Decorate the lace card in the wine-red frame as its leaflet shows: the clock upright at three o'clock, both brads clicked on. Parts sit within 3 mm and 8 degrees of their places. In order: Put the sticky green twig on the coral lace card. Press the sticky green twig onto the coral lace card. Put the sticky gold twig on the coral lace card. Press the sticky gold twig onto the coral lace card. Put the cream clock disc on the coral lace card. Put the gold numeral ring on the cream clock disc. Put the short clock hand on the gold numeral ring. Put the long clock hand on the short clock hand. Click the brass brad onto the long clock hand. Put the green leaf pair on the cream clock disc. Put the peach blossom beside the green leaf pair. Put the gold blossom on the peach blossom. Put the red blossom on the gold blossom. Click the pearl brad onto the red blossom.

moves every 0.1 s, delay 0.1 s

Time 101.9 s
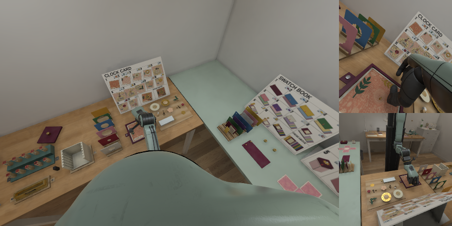C556 R447702369492599514448484584020t522529629i523584631m508552590r487548579e493665257

R501492501503500501500t500498500i500502500
R503485502506500503500t500494500i500505500
R507483504513501505500t499491504i499508504
R510485506519503507500t495490510i498507508
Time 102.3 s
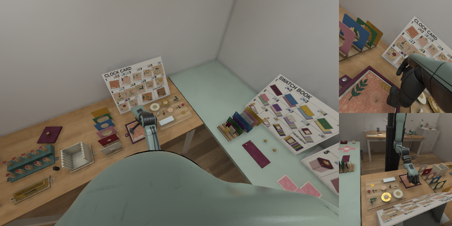C556 R447697371489597521449477583026t522525629i522587631m508552590r487548579e494665256

R512487508522503508500t496493510i498507509
R513490510523503508500t498496506i498504506
R515494512521504507500
R515497514517505505500
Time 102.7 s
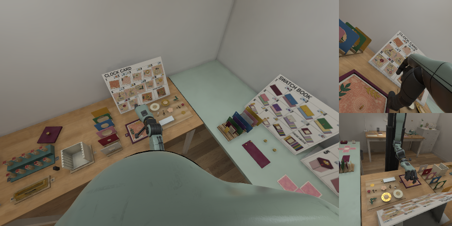C556 R452691376480584551457446572039t518517640i520596641m508552590r487548579e497666244

R514498514514505504500t501500500
R516498517508505502500
R520499523499506499500
R519499526491506497500
